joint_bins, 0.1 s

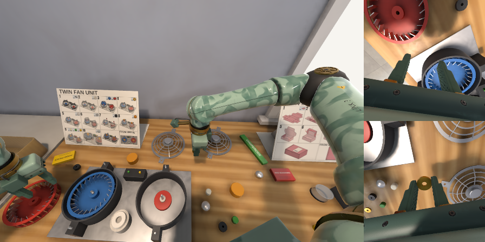R joints 101 45 -109 117 111 -88 26, 417 -186 941, 0 1 -100, 95 -31 0, 27. L joints 87 65 -92 104 113 -97 -88, 457 352 936, 0 0 -100, 38 -92 1, 52. Torso joints 341. Base. Camera 143 -28 1384, 70 -25 -67, -34 -94 0

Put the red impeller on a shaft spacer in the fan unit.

128 128 128 128 128 128 128 39 127 131 132 114 131 127 111 121 128 128 128 128
